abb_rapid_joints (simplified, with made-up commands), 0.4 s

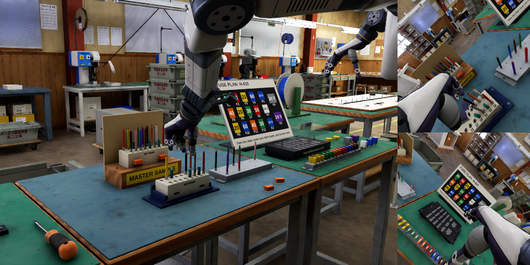R joints 10 139 -50 130 -34 2 153, 356 -471 322, 0 0 -100, 100 0 0, 96, tips 15 -12 123, 21 106 124, 4 106 125, -13 107 122, -28 104 102. L joints 81 49 -118 97 -144 25 -118, 578 204 107, 6 -4 -100, -90 42 -7, 6, tips 18 -32 106, 18 -62 108, 6 -44 74, -10 -40 66, -22 -40 59. Torso joints 815. Base. Camera -24 963 372, 58 -79 -20, -80 -59 2
T_ROB_R: MoveAbsJ [9.5,138.5,-50.0,129.5,-34.1,2.5,152.9], v10, fine, tool0;
T_ROB_R: g_MoveTo 96.0;
T_ROB_R: Set_thumb [14.9,-12.0,123.1];
T_ROB_R: Set_index [21.1,105.6,124.2];
T_ROB_R: Set_middle [3.9,106.3,125.3];
T_ROB_R: Set_ring [-12.6,106.7,121.6];
T_ROB_R: Set_little [-28.1,104.4,102.2];
T_ROB_L: MoveAbsJ [81.4,49.2,-117.5,97.1,-144.0,25.5,-118.4], v10, fine, tool0;
T_ROB_L: g_MoveTo 6.4;
T_ROB_L: Set_thumb [17.7,-31.6,106.0];
T_ROB_L: Set_index [18.2,-62.4,107.9];
T_ROB_L: Set_middle [6.2,-43.6,73.8];
T_ROB_L: Set_ring [-9.8,-40.5,65.7];
T_ROB_L: Set_little [-21.6,-39.6,58.8];
Set_torso [814.5];
Set_base [0.0,0.0,0.0];

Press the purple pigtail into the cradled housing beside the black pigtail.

T_ROB_L: MoveAbsJ [77.3,42.7,-111.4,102.2,-150.6,37.6,-110.5], v200, fine, tool0;
T_ROB_L: g_MoveTo 6.5;
T_ROB_L: Set_thumb [17.8,-31.3,106.0];
T_ROB_L: Set_index [18.2,-62.1,107.8];
T_ROB_L: Set_middle [6.2,-43.7,74.0];
T_ROB_L: Set_ring [-9.9,-41.1,66.1];
T_ROB_L: Set_little [-20.6,-38.6,59.8];
Set_base [0.0,-0.1,0.0];
